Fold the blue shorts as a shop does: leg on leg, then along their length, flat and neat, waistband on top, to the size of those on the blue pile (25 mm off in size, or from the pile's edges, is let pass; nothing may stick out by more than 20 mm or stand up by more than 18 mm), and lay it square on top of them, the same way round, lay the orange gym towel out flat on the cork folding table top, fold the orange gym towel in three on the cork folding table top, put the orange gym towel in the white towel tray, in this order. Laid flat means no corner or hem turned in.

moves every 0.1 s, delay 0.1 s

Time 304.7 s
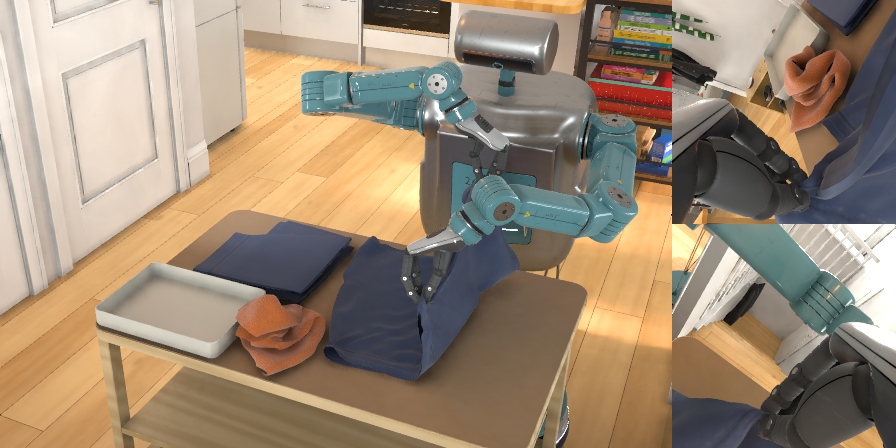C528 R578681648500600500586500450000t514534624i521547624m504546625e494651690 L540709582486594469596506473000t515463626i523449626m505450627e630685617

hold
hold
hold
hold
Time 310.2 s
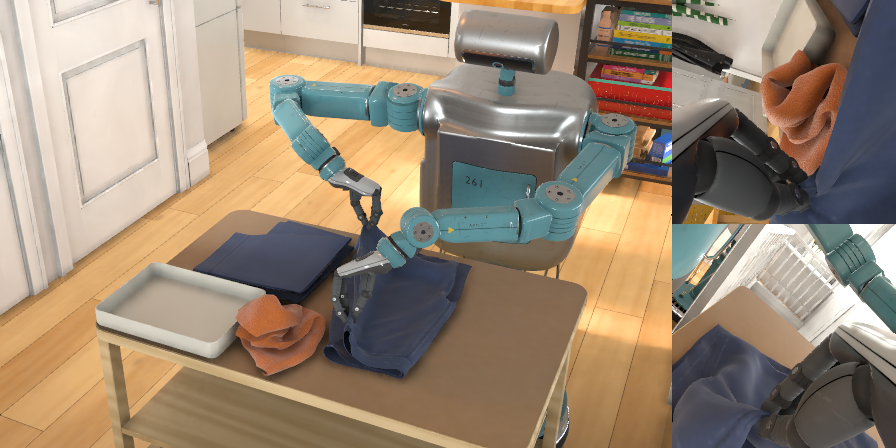C528 R521724680522597490584476451000t514533624i521547624m504546625e471679762 L507733601482590460598513485000t515463626i523449626m505450627e609689628

R499509492502501499500 L497505501e497500502
R499510491503500499500 L496506501e496501504
R498511491503500498500 L496507501
R497511491503500498500 L496507501
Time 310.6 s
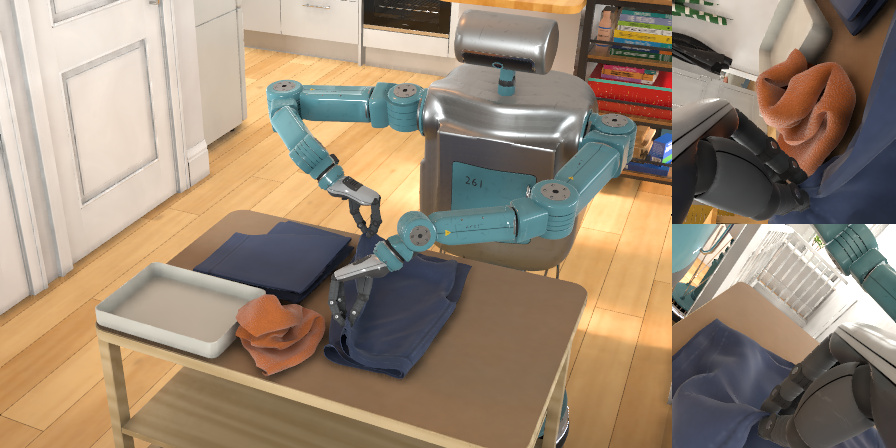C528 R521728677523597493584477450000t514533624i521547624m504546625e470681758 L505735601482590460598513485000t515463626i523449626m505450627e608689629

R497512491503500498500 L497506500
R497512492503501498500 L497505500
R497512492503501497500 L497505501
R497511493503500497500 L497505501
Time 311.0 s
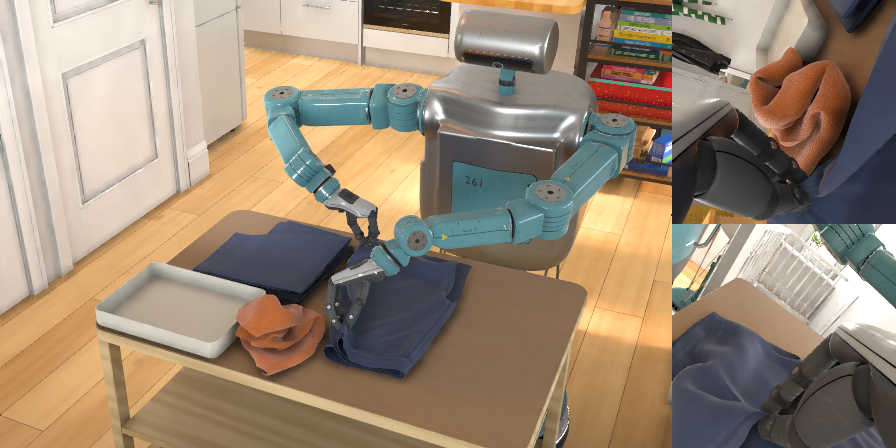C528 R520733673527596498582475448000t514533624i521547624m504546625e469684752 L504738602482590460598513485000t515463626i523449626m505450627e606691631

R497510494502500498500 L497505500
R498508494502500498500 L497504500
R498506496
R499505497501500499500 L499501500
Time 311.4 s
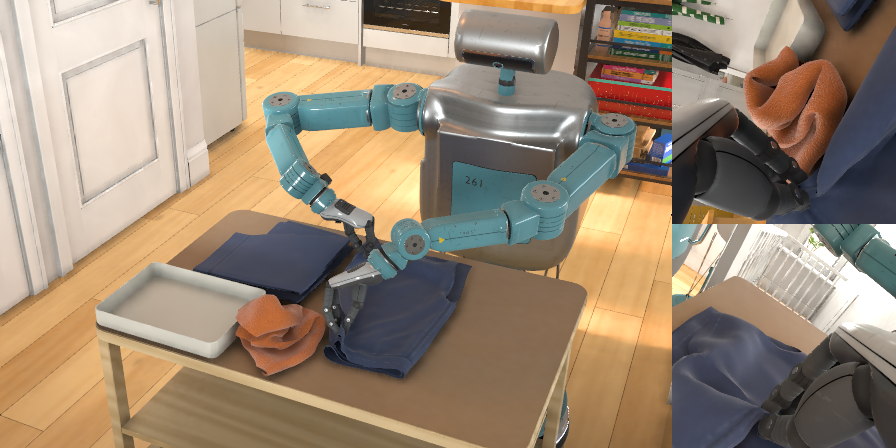C528 R519737671530595501581475448000t514533624i521547624m504546625e469686749 L503739602482590460598513485000t515463626i523449626m505450627e604692633

hold
hold
hold
R499501502 L500501500
R499502503
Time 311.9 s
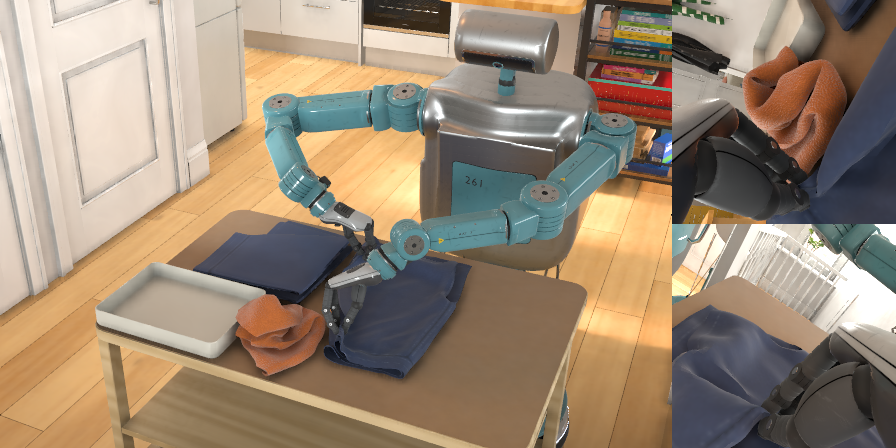C528 R519738670531595501581474448000t514533624i521547624m504546625e469686748 L503740602482590460598513485000t515463626i523449626m505450627e604692633

R498503505500500499500 L499502500
R498504506 L498502500
R497506508499500499500 L497502500
R497507510499501499500 L497503500
